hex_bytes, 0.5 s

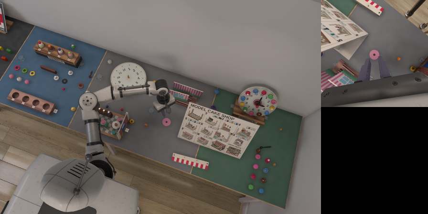R 82 1472 519, 15 95 -28, -85 -1 -52, 21. Base. Camera 1643, 3 94 35, 100 -3 0

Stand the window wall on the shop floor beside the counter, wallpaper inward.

6114DA79B93478E462CE37FE7FC800
